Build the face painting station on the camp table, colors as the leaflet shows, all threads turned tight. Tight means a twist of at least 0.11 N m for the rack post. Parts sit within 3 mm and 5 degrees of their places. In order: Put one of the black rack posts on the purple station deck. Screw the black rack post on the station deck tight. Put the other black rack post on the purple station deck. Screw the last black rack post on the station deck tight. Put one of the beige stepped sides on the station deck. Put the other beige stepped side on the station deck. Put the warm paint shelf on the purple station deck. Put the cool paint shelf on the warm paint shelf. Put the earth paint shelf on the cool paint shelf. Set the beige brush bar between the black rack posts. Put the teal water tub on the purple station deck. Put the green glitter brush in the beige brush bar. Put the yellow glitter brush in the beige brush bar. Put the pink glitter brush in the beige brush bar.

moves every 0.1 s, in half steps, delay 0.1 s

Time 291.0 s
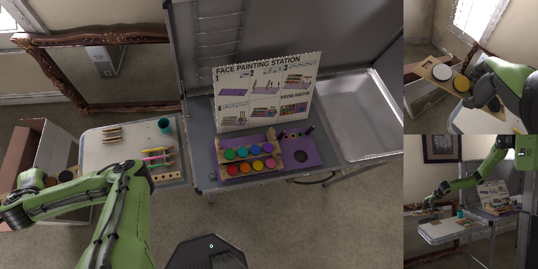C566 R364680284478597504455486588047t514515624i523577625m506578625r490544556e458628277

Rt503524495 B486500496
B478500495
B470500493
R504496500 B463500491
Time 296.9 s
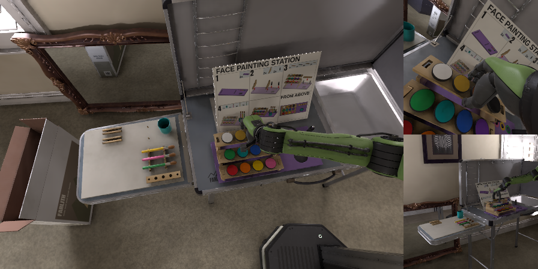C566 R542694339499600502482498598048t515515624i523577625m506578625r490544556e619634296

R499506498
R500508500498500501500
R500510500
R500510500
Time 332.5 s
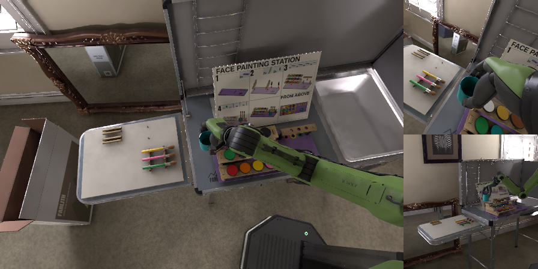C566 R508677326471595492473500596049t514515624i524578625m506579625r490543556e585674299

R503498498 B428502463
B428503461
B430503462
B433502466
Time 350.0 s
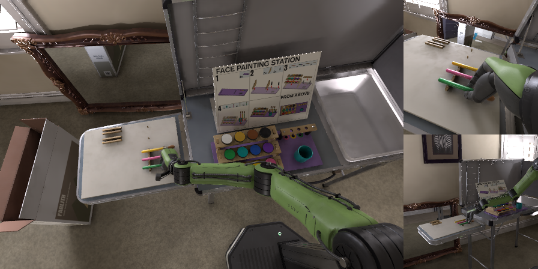C566 R454729319459591491481501598003t515532624i516557626m506543574r490540566e552673290

Rt502517495i503486494m500500497r500500497
R499498498t502518494i503485494m500500497
R499494498i502485494m500500497r500500497
R499486498m500500497r500500497
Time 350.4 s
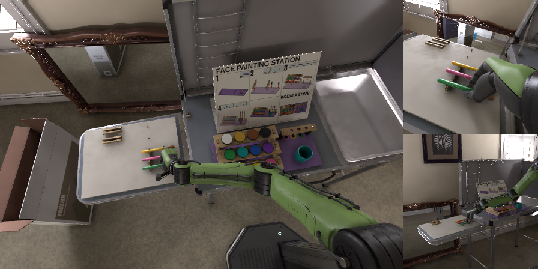C566 R454729319459591491481501598000t516534624i517555625m506544571r490540563e552673290

R500478500501502502500i502484493m500500497
R500470500504502502500m500500497r500500497
R502460499504502502500
R501460497504502502500m500500497r500501497
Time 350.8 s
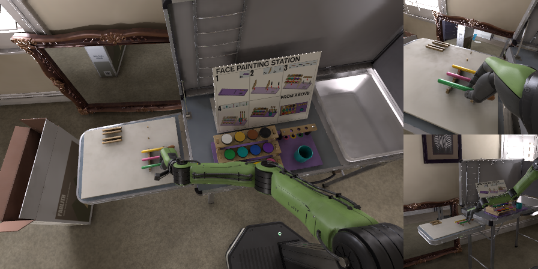C566 R454725319458591493482499598000t515534624i516555625m506544568r490540560e553672291

R501468497
R499478498503500501500m500500497r500501498
hold
R500498500
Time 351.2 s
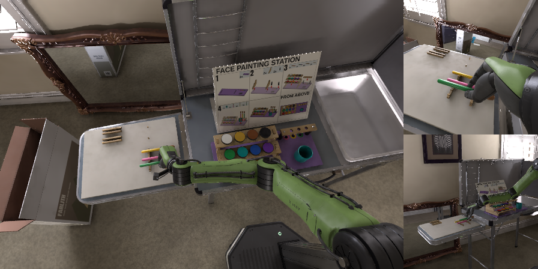C566 R454718318457590495483497598000t515534624i516555625m506544565r490541557e554670294

Rm500501499r500501499
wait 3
R500500500
hold
R500500500
hold
hold
R499496498503496498500
R497490495507488496500
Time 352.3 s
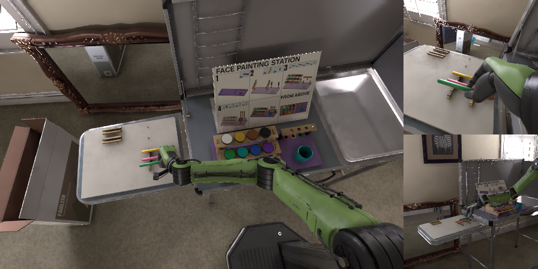C566 R454718319457590495482497598001t515534624i516555625m506545563r490543556e554670294

R495480491512480493500
R496476489517474490500
R496472489519470489500
R496472489522468489500
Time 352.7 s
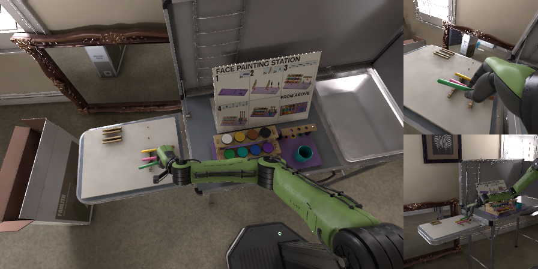C566 R453715317462592497470490595001t515534624i516555625m506545563r490543556e554670295

R495472487522468489500
R496474486522470489500
R496472486522470489500
R496472486522470489500
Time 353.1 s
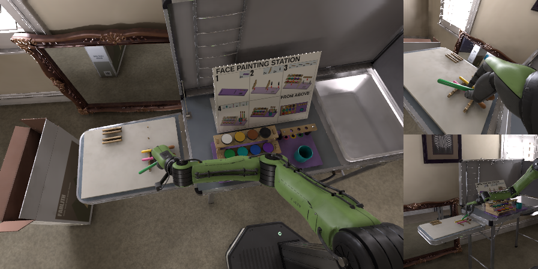C566 R453709315469595504449480583001t515534624i516555625m506545563r490543556e556668297

R496472486524470490500
R497474488524470490500
R499472487524472490500
R499474487524472490500
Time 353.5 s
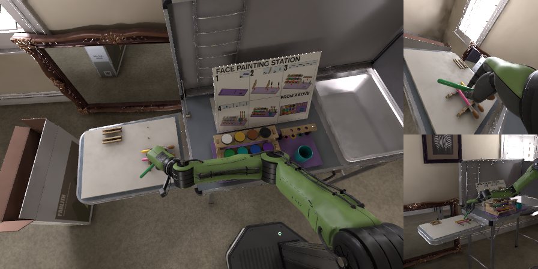C566 R452703313474595515431471566001t515534624i516555625m506545563r490543556e557667298

R499472487524472490500
R498472485524472490500
R501472486524474490500
R501472486527474491500
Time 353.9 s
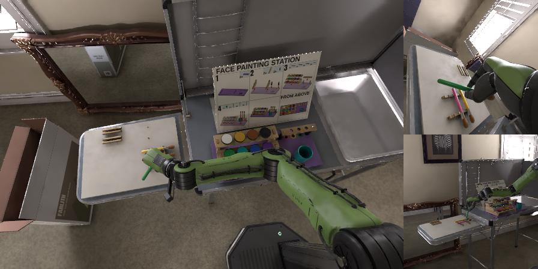C566 R452697311477593527417466545001t515534624i517555625m506545563r490543556e557666300

R501472486527472491500
R501472486527474491500
R501472486527474491500
R501472486528474493500
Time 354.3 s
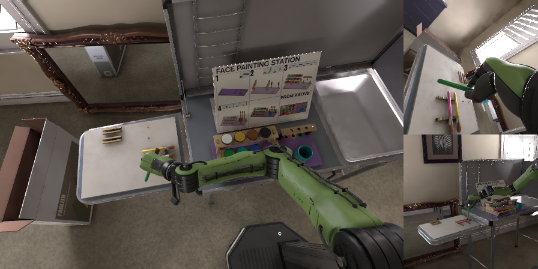C566 R453691308476588540409466522001t515534624i517555625m506545563r490543556e558664302

R501472486528474493500
R502472485528476493500
R502470485530476492500
R501470483530476492500
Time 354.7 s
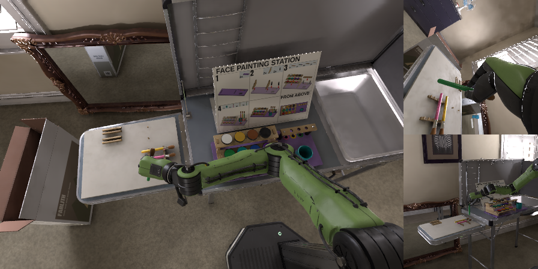C566 R453685306473580553405469498001t515534624i517555625m506545563r490543556e559663303

R501470483529476494500
R501472483529476494500
R504472484531476493500
R504470484531478493500
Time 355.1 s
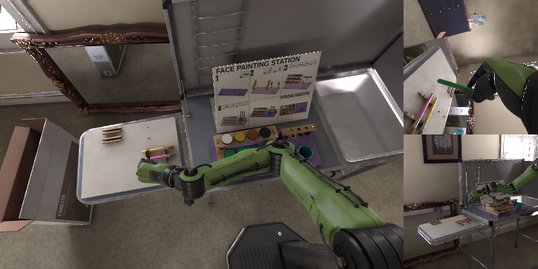C566 R453678303466569564406476476001t515534624i517555625m506545563r490543556e560662305

R503470482532478495500
R503470482532478495500
R505470481530478496500
R505472481530480496500
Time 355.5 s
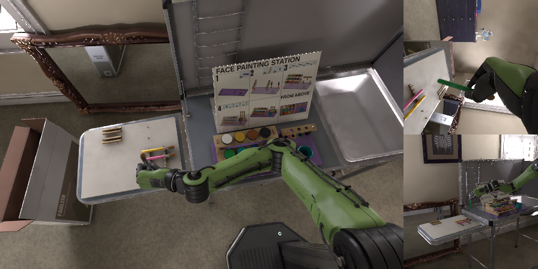C566 R453672300458555572411488457001t515534624i517555625m506545563r490543556e560660306

R502478485524484497500t502517494i502485494r500501500
R503484489517488497500
R501492495509494499500
hold
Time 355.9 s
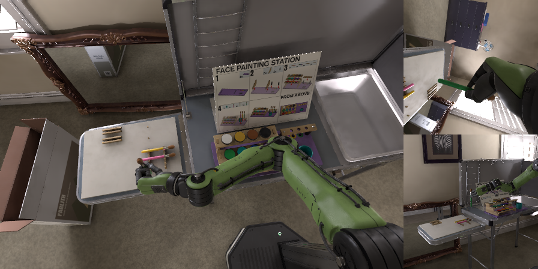C566 R454666297450543575416498446001t515534624i516555625m506545563r490543556e561659307

hold
hold
B497500497
B489500487
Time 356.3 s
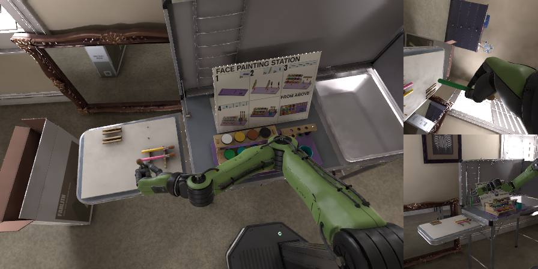C566 R454666297450542575417499445001t515535624i516556625m506545563r490543556e561659307

B477500475
R508496502 B465501464
R511494503 B454501456
B445502445
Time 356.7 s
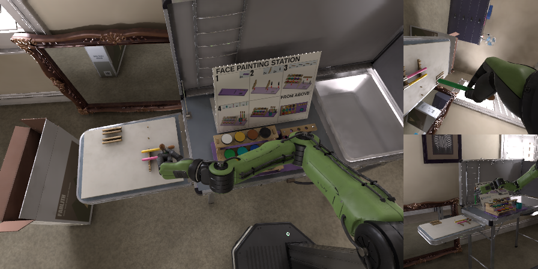C566 R474666312457542580412499453001t515535624i516556625m506545563r490543556e578659311

B438503436
R504498500 B434503429
B432504426
B432504424
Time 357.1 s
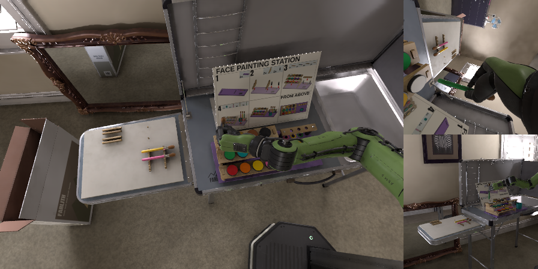C566 R524666334473542587404499471001t515535624i516556625m506545563r490543556e623658314

B435504427
B441503434
B448502441
B457501451
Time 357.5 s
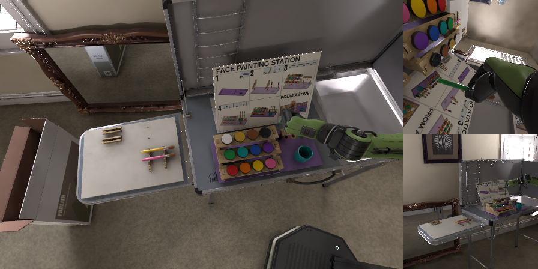C566 R579666347491542590400499491001t515535624i516556625m506545563r490543556e673658307

R494500501 B467501463
R494500501 B480500476
R491502501
R490502499
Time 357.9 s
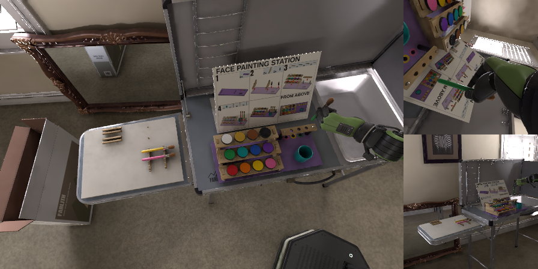C566 R605666349500542591400498500001t515535624i516556625m506545563r490543556e699658299

hold
hold
hold
hold
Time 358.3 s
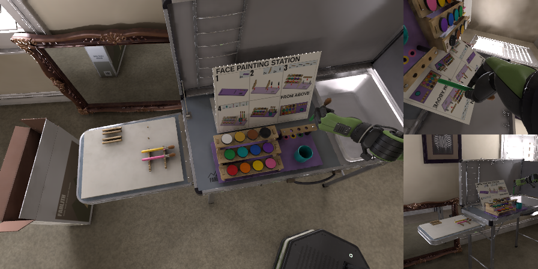C566 R603666349500542591400499500001t515535624i516556625m506545563r490543556e698659298

hold
hold
hold
hold
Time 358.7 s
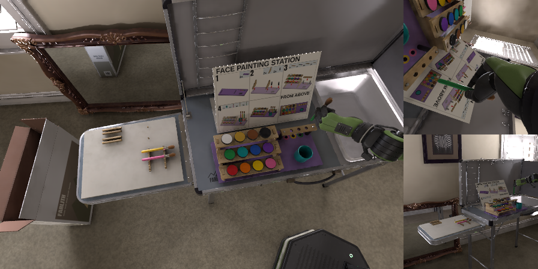C566 R604666349500542591400499501001t515535624i516556625m506545563r490543556e698659298

R500500500
R501510502502494499500
R503524501502486499500
R509540499502478499500
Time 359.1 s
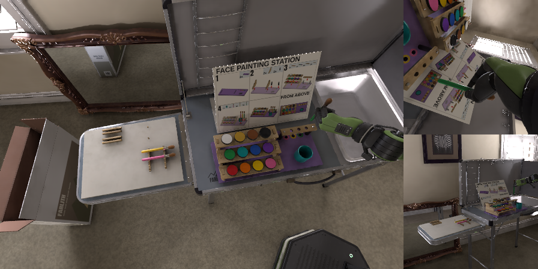C566 R604667350498541591400499498001t515535624i516556625m506545563r490543556e699658298

R511550496499472498500
R509552492497472499500
R508544493497478499500
R505530497497486499500
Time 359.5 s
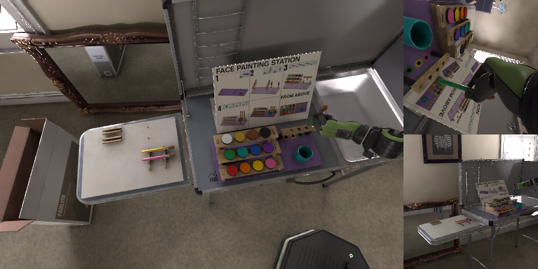C566 R605677349482542589402500480001t515535624i516556625m506545563r490543556e708651300

R503518498499492498500
R502508499
hold
hold
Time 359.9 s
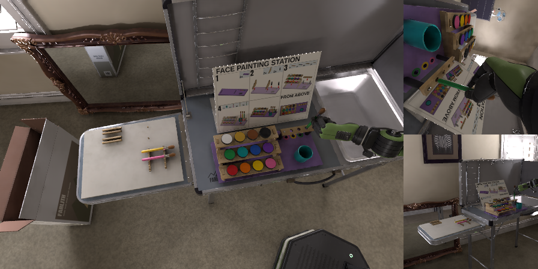C566 R605680348478542588403501475001t515535624i516556625m506545563r490543556e710649300

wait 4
R500502500498498501500
R500504500
R499506503498496501500
R499506503
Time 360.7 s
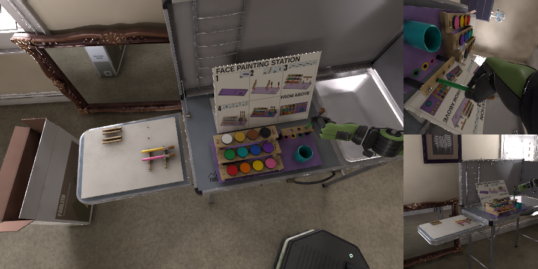C566 R605681348477543587403500474001t515535624i516556625m506545563r490543556e711649300

R501506502500496500500
R500508500500494500500
R501506502500486500500
R501506502500478500500
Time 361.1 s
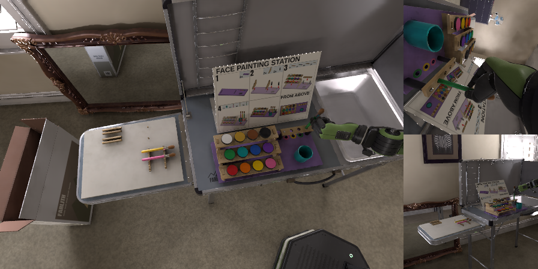C566 R605683349473543586404499470001t515535624i516556625m506545563r490543556e711648300

R504504502500472500500
R503506501498466501500
R505504501498464501500
R507504500501466502500
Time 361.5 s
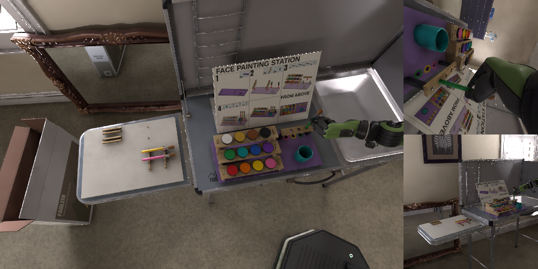C566 R605684349455543578413498451001t515535624i516556625m506545563r490543556e713639304

R507502500501474502500
R506500499500482500500
hold
hold
